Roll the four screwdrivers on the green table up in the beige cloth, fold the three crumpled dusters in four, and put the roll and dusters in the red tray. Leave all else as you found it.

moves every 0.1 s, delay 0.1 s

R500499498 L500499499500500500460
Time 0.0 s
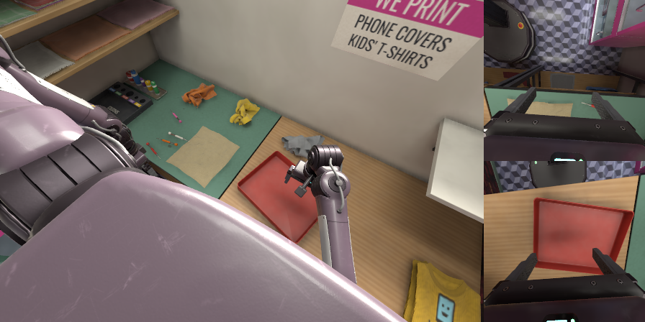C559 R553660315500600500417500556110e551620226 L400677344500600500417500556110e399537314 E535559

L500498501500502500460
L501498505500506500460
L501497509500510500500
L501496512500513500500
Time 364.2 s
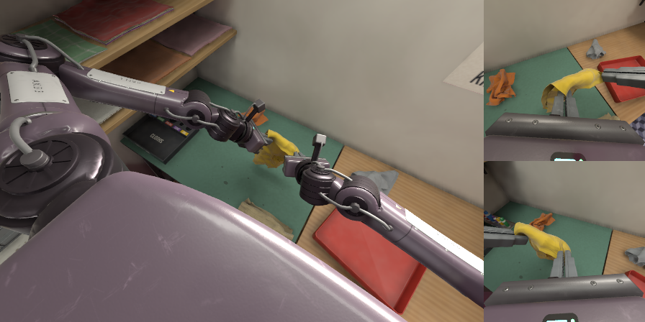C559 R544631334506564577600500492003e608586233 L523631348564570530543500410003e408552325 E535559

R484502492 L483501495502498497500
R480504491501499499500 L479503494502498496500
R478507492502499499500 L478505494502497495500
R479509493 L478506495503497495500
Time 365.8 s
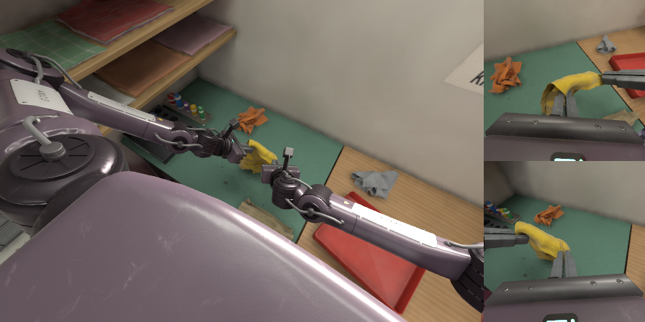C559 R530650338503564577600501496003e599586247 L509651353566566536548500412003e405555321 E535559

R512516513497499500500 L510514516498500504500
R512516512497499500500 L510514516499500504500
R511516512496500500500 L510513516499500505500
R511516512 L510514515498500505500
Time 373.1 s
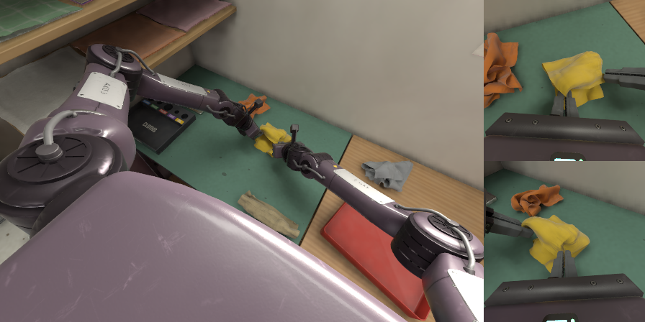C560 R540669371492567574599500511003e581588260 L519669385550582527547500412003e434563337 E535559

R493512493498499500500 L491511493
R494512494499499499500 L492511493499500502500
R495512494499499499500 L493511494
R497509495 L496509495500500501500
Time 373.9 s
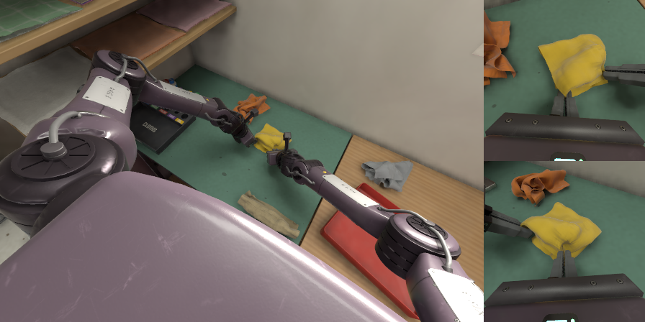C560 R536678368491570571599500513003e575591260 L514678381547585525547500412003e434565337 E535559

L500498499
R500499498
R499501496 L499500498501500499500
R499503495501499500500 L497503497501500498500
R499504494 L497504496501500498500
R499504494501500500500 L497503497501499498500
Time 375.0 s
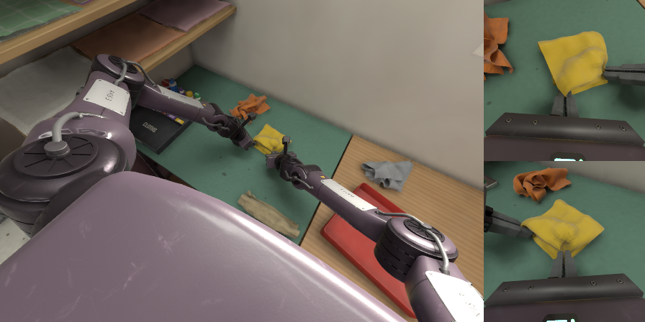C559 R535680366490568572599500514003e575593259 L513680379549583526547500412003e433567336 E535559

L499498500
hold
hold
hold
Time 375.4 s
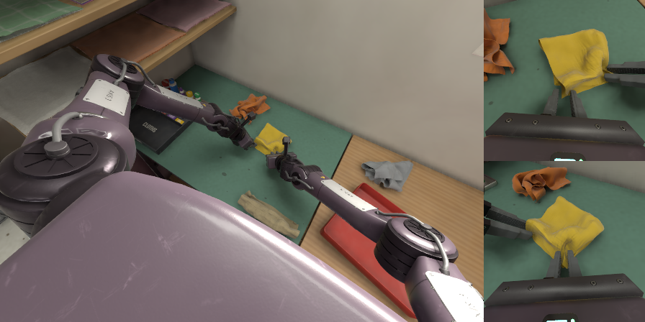C559 R535680366490568572599500513019e575593259 L513680380549583526547501412022e433567336 E535559

hold
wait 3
R501498498 L501499497
hold
hold
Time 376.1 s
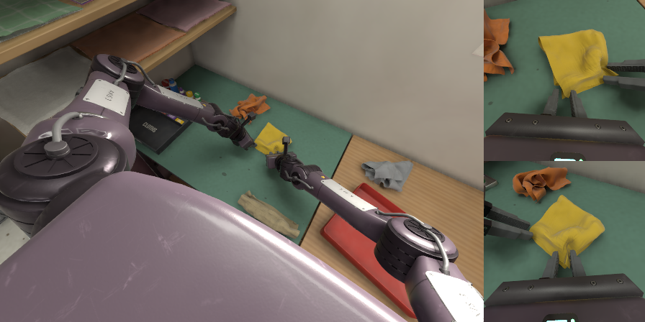C560 R535680366490568572599500514022e576593259 L513680380549583526547500412022e433567336 E535559

R501499498
hold
L500499498
R500498494 L497498497
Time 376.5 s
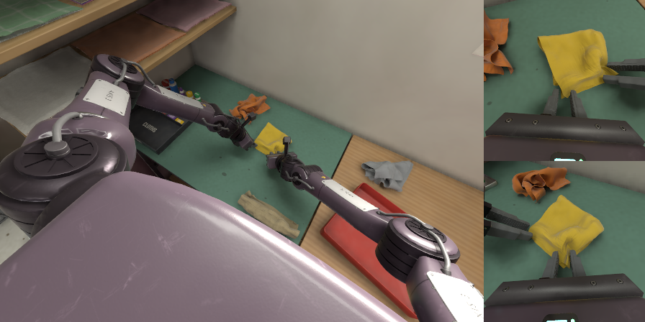C560 R535680366490568572599500514022e576593258 L513680379549583526547500412022e433567336 E535559

R501498490 L494498495
R502498485 L491498493
R502497482 L489497492
R503495482 L488495493500499500500
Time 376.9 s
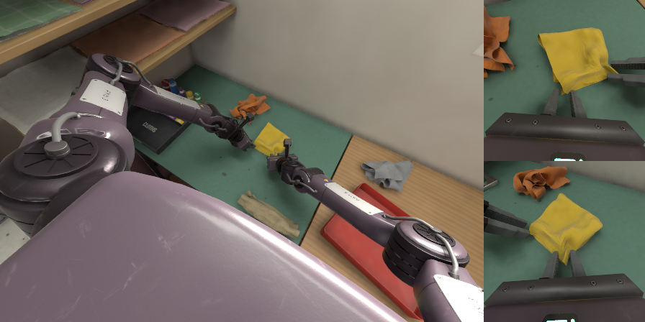C560 R536680362490568572599500514022e580593256 L511679378549583526547501412022e430566335 E535559

R502493484499501500500 L490493494499498500500
R502490486 L491490495499498501500
R502486489499502500500 L493487497499497502500
R502484492498502499500 L495484498499497502500
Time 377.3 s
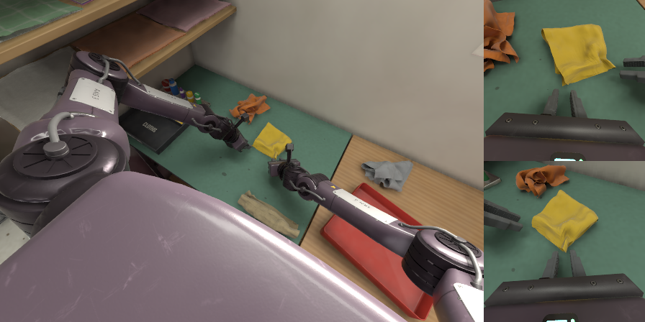C559 R537677356491569572599500513022e587592253 L506677376548584527549500413022e425564333 E535559

R501484494 L498483499500497501500
R501488496499501500500 L499487499500498501500
R501492498 L499492499
R500495499 L500496499500499500500
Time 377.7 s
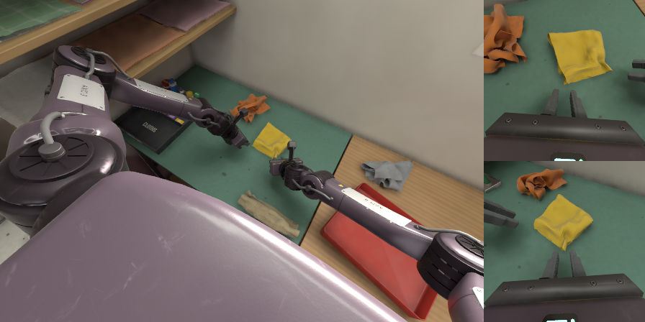C559 R537671353493571570599500510022e591589252 L505670376545585528552500415022e422560332 E535559

hold
hold
R505494490499500500513 L496494505500497500513
R510489480499499500500 L493488513501492499500
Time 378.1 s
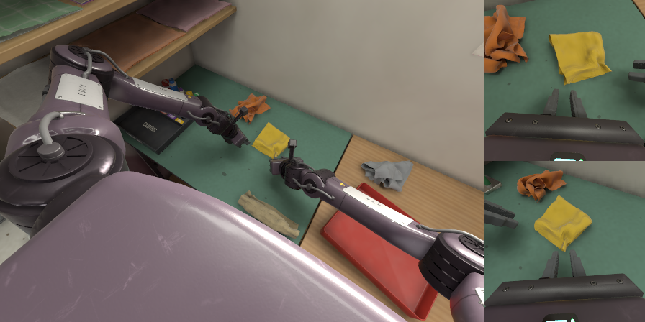C559 R537670353493571570599500510022e591589252 L505670376545585528553500415022e421560332 E535559

R516485472499499500500 L491484521502488498500
R520483467498498500500 L490482526503486497500
R524483466497498500500 L491484527503484497500
R525485466497498500500 L492489526502484497500
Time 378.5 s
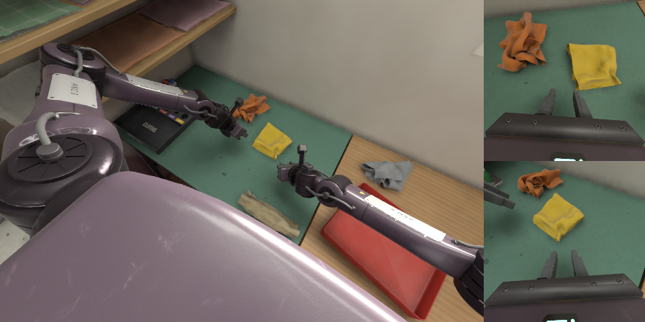C559 R544664342492573568599500512034e602585243 L501664385542583538566501425035e419559331 E535559

R527486466497498500500 L494495526503487498500e509501505
R528488466496498499500 L497498526504491498500e511501506
R529490467496499499500 L499499525504492498500
R530490467496499500500 L499500523504492498500
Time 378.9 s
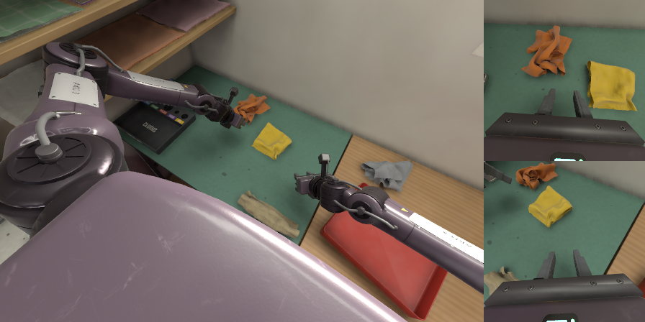C559 R556658328491576564599500515035e614578230 L498661397536579549580500440035e420559332 E535559

R531491467496498500500 L500499522504492498500
R532492468497498499500 L501499522504491498500
R532494468497498499500 L503500522504492497500
R532495471497499500500 L504501520503493498500
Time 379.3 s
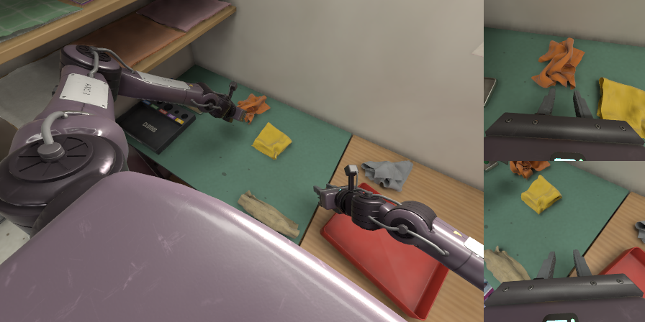C559 R569654314490580560599500517035e621570215 L498661408532575558587501451035e425561334 E535559

R525497478497499500500 L504501514503494499500
R515498486 L503501508502496499500
R507499493
hold
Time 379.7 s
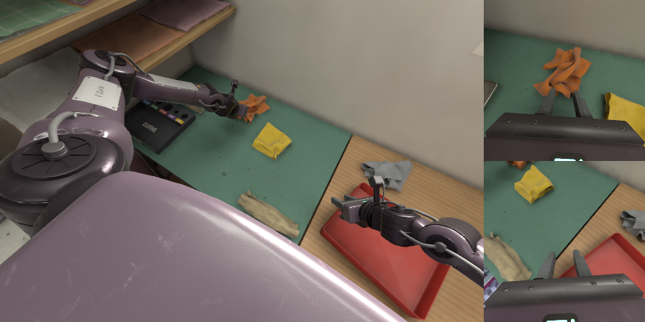C559 R580652304489582557598500519035e623565204 L499663416528572563591500459035e430564336 E535559

hold
hold
L500498499
hold
R500500499 L500498499
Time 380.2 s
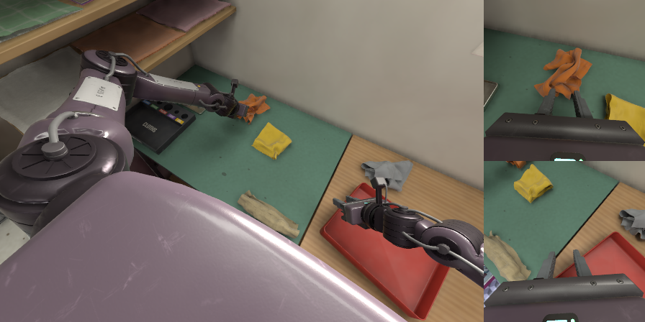C559 R581652304489582556598500519035e623565203 L499662416528572563591500459035e430564336 E535559

hold
R500500499
R500500499
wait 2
L501502496500499500500
L502506492
L504510488499499501500
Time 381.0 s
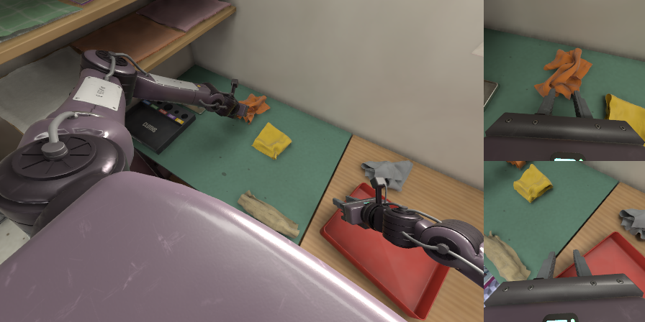C559 R581653304489582556598500519035e623565203 L499663415528572563591500460035e430565336 E535559

L505512486498498501500
L507514486498497501500
L507515487498497501500
L507515489498497501500
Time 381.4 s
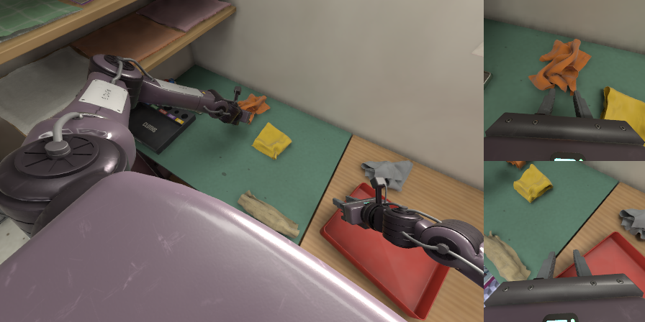C559 R581652304489582556598500519035e623565203 L502669410525574562593500462035e433567336 E535559

L507515489498497501500
L505511492498497501500
L502506495
L501502497
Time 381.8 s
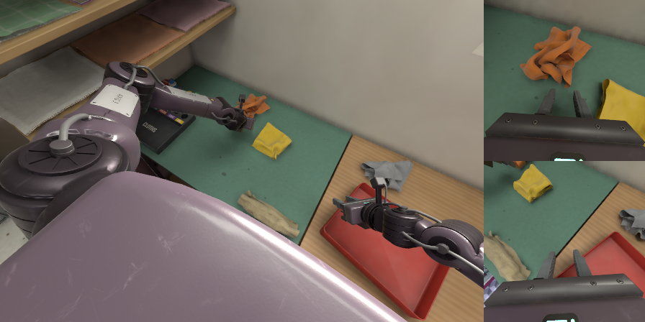C559 R581653304489582556598500519035e623565203 L504675406521576561594501467035e437571336 E535559

hold
L500499499
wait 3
L499499499
hold
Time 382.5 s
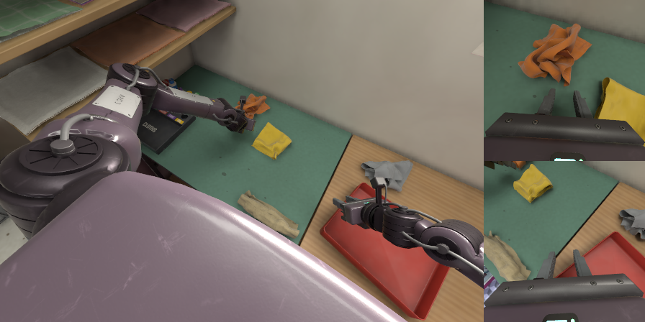C559 R581653304489582556598500519035e623565203 L505676406521577561594501467035e438572336 E535559

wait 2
L501501501500500500494
L502502502499501500500
L504504503499503500500
L505504505499504500500
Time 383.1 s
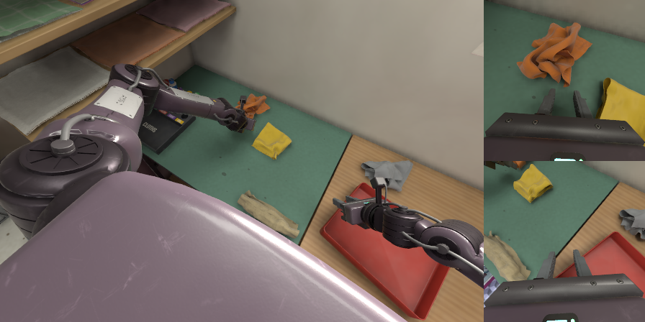C559 R581653304489582556598500519035e623565203 L505677407522577560594500466031e439572337 E535559

L505505505499503501496
L504505505499503501500
L504505505499503500500
L503504506499502500500
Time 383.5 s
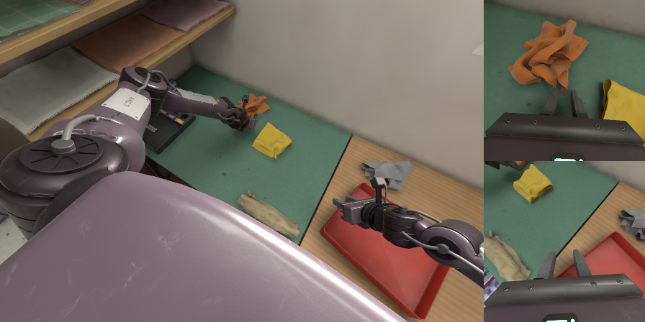C559 R581653304489582556598500519035e623565203 L507680410524578557592500461025e443574337 E535559

L504504506
L503504507
L503504507
L503503506
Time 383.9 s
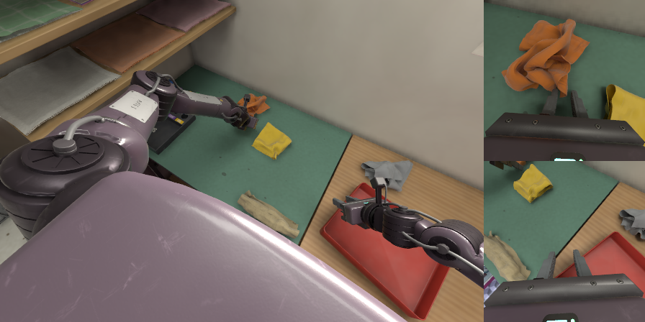C559 R581652304489582556598500519035e623565203 L509682413525579556591500460025e448576337 E535559

L503501505
L501500503
hold
hold
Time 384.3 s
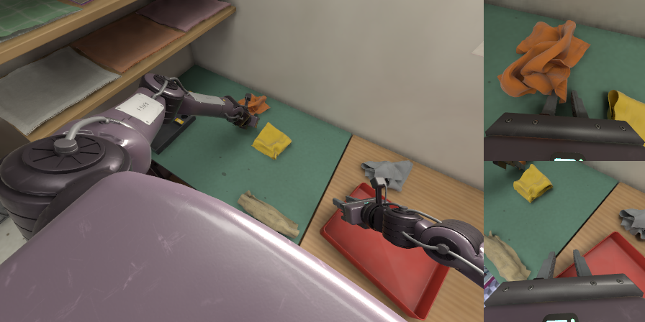C559 R581652304489582556598500519035e623565203 L510683416525579556591500460025e451578336 E535559

hold
hold
hold
L499500499
hold
hold
L499500499500500500496
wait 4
L499500499500500500496
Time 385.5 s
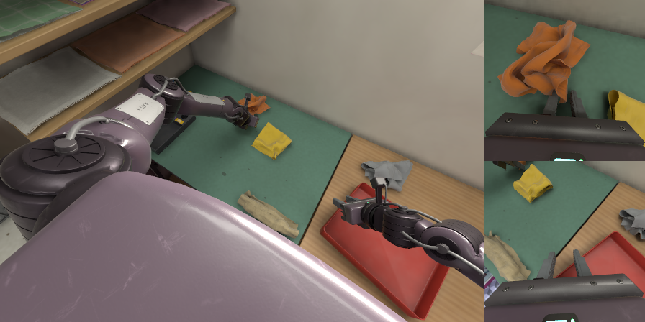C559 R581653304489582556598500519035e623565203 L510683416525579556591500460021e451578336 E535559

hold
L500500499500500501496
hold
L500500499500500500497
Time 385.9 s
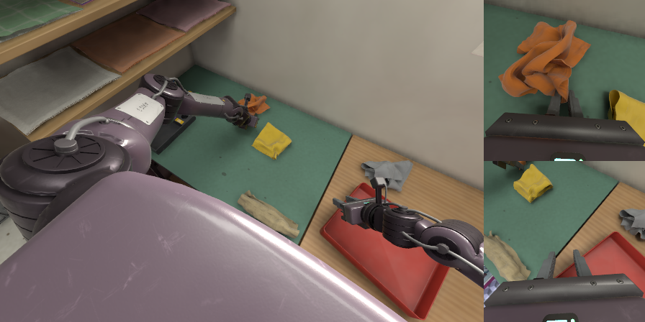C559 R581652304489582556598500519035e623565203 L510683416525579556591500460013e451578337 E535559

hold
L499500499500500500497
hold
L498500500500500500497
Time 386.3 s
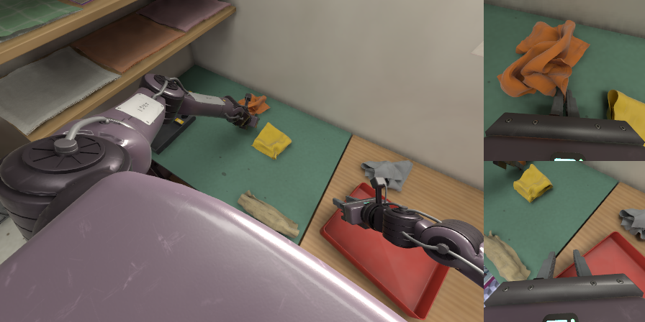C559 R581653304489582556598500519035e623565203 L510683416525579556591500459004e451578337 E535559

hold
hold
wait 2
L498500500500500501506
hold
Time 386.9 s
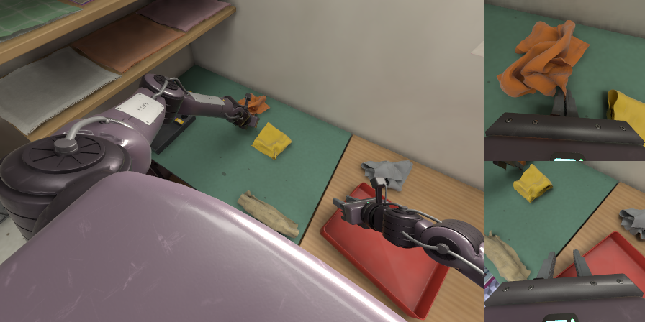C559 R581653304489582557598500519035e623565203 L510683416525579556591500459002e451578337 E535559

hold
hold
hold
hold
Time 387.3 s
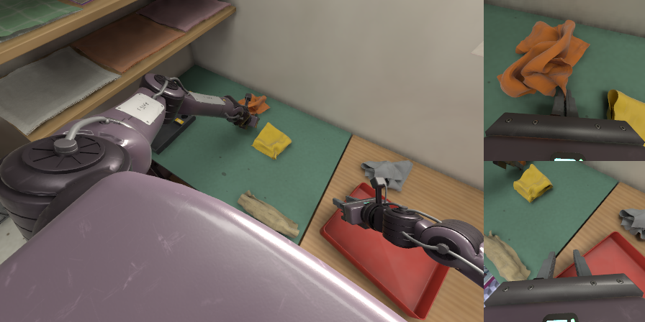C559 R581653304489582557598500519035e623565203 L510683416525579556591500459002e451578337 E535559

hold
L494493498501500500504
L489486496502500499500
L487477494502501498500e477482504
L484472492502502499500
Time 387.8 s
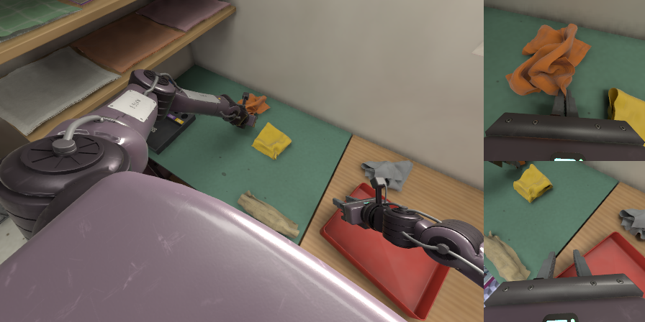C559 R581653304489582556598500519035e623565203 L507680414526578557591500459002e447575337 E535559

L484469491503502499500
L485470491503501499500
L487469491503502498500
L488469490503503498500
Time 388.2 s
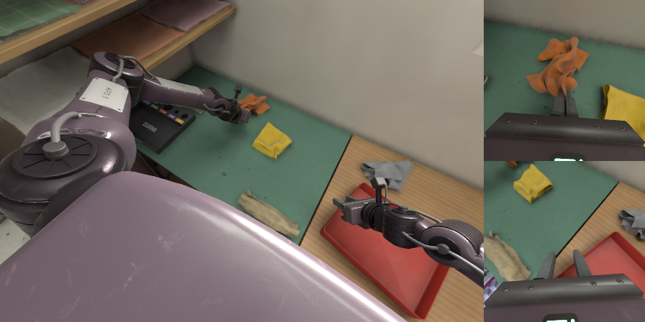C559 R581652304489582556598500519035e623565203 L501666411528575560590501457002e433566337 E535559

L489468490504503498500
L490468490505503497500
L490468491505503497500
L490468491505504497500
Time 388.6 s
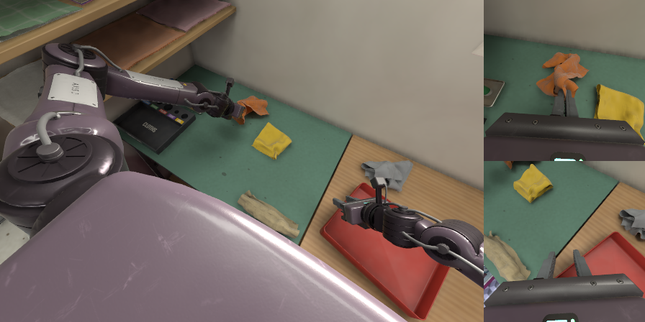C559 R581652304489582556598500519035e623565203 L496652407534570563588500453002e419559332 E535559

L491467490505504497500
L492467490505504497500
L493467490505504496500
L493468490505504496500
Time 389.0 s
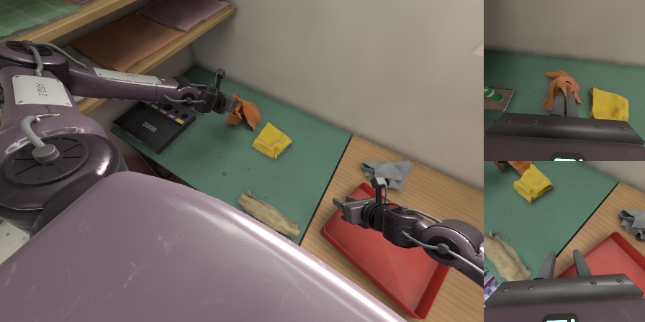C559 R581652304489582556598500519035e623565203 L492638403541563566585500448002e408554324 E535559

L493467490506504496500
L494466489506505496500
L497466487506507496500
L501467485506507495500
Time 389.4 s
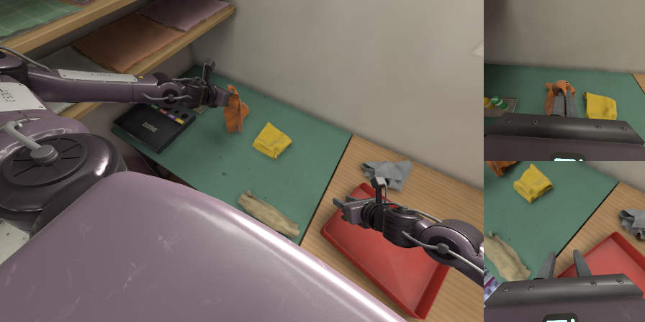C559 R581652304489582556598500519035e623565203 L489623398549555568581500442002e399550315 E535559

L504468483506507495500
L506468482506507495500
L508469481506507495500
Re500500502 L510471482506507495500e492501486
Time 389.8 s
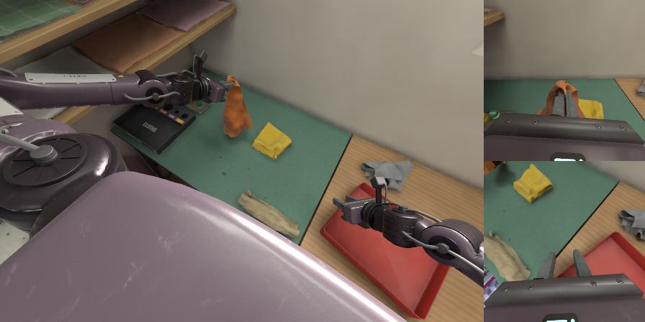C559 R581652304489582556598500519035e623565204 L491609391560544567574500433002e392548306 E535559

L508479486504505496500
L505486491502503497500
L502493495501502499500
hold
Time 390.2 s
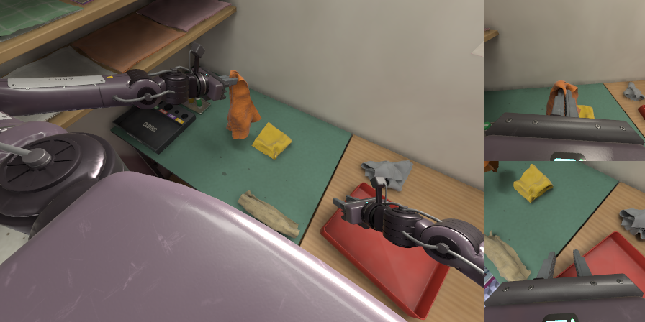C559 R581652305489582556598500519035e623565204 L494601387566538565570500428002e389548301 E535559

hold
hold
hold
hold
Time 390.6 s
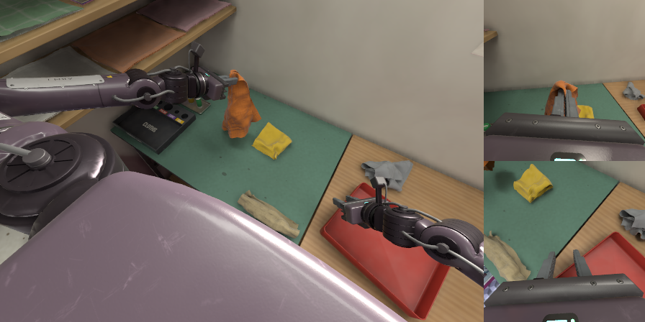C559 R581652304489582556598500519035e623565204 L494601386567538564569500428002e389547300 E535559

L501499498
hold
hold
hold
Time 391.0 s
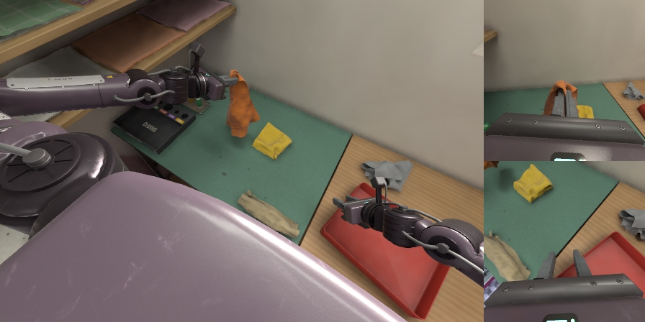C559 R581652304489582556598500519035e623565204 L494601386567538564569500428002e389548300 E535559

R500498499 L500498499
R500493499e500491504 L500493499e501494503
R500485499e500483504 L500485498e501485503
R500479499e500479503 L500478498e501479502
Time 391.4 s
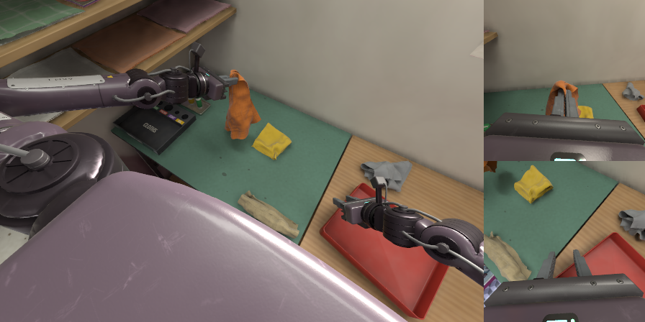C559 R581652305489582556598500519035e623566204 L494601386567538564569500428002e389549300 E535559

R500475498e500479501 L500474498e500479501
R500475498e500480501 L500475498e500481501
R500479498e500482502 L500479498e501483501
R500485499e500485502 L500484499e501485503
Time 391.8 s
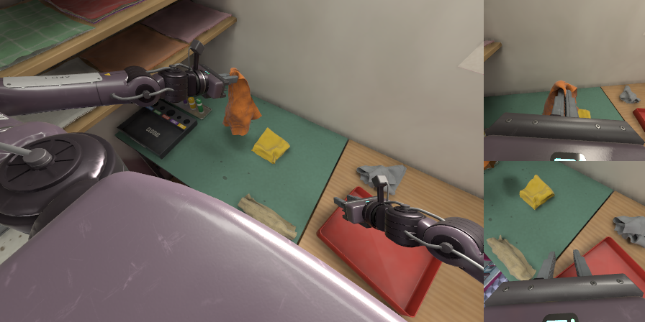C559 R581650305489582556598500519035e624565204 L494599386567538564569500428002e389548300 E535559

R500485499e499486502 L500484499e501485503
R500483499e499484502 L500483499e501484503
R500482498e500482502 L500482498e501482503
R500486498e499485503 L500485498e501483504
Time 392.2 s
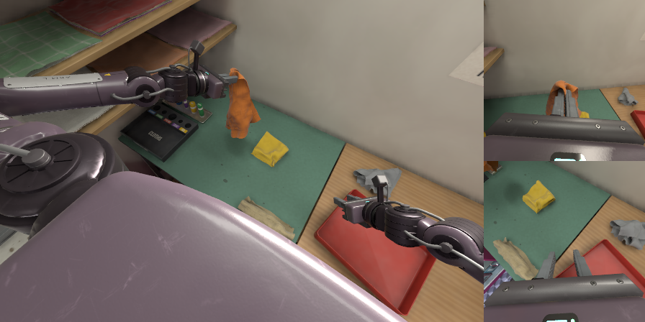C559 R581651304489582556598500519035e623565204 L494600386567538564569500428002e389548300 E535559

R500493499e499491503 L500493498e502489505
hold
hold
hold
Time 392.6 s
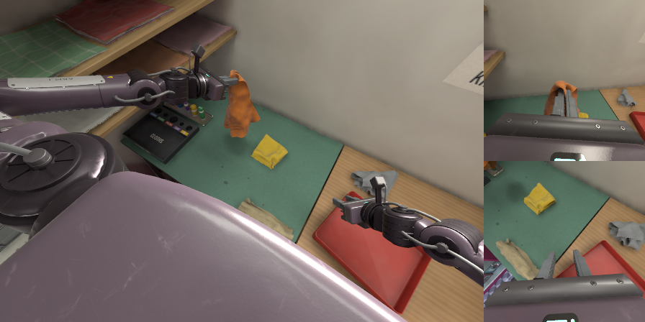C559 R581653305489582556598500519035e623564204 L494601386567538564569500428002e389547301 E535559

hold
hold
hold
hold
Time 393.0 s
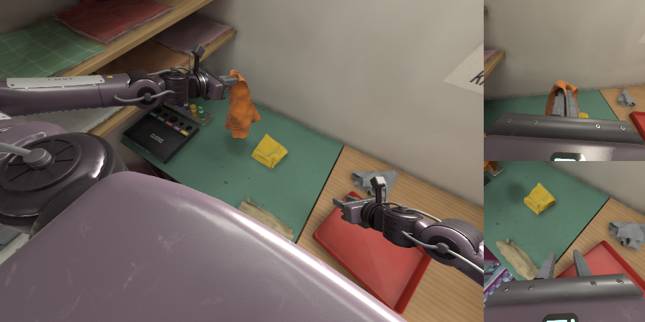C559 R581652305489582556598500519035e623564204 L494601386567538564569500428002e389547300 E535559

hold
hold
hold
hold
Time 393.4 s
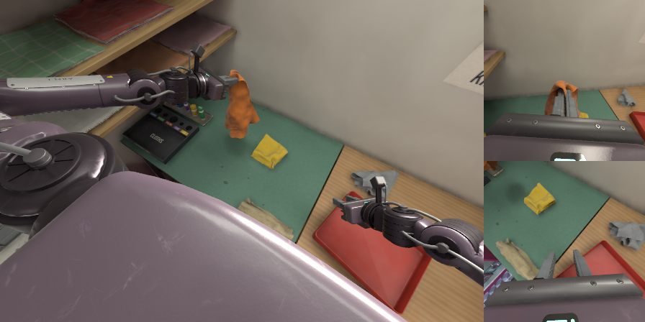C559 R581652305489582556598500519035e623564204 L494601386567538564569500428002e389547300 E535559

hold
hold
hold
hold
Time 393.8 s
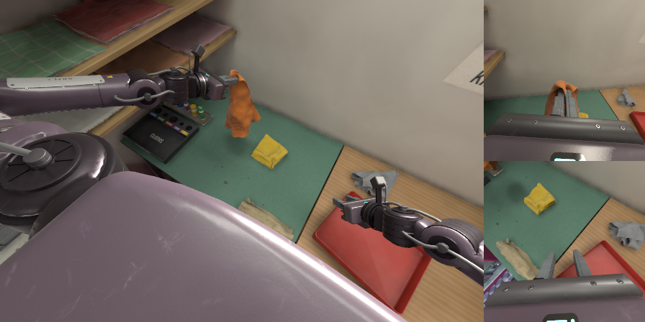C559 R581652305489582556598500519035e623564204 L494601386567538564569500428002e389547300 E535559

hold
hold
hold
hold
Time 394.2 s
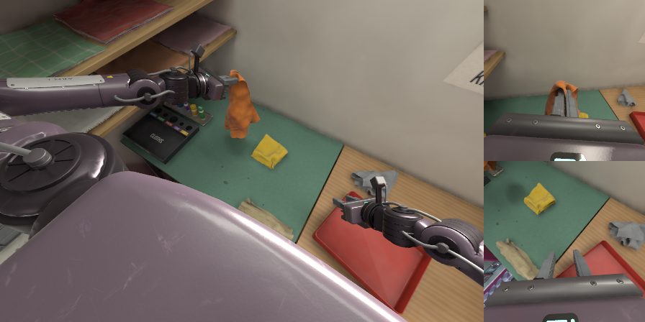C559 R581652305489582556598500519035e623564204 L494601386567538564569500428002e389547300 E535559

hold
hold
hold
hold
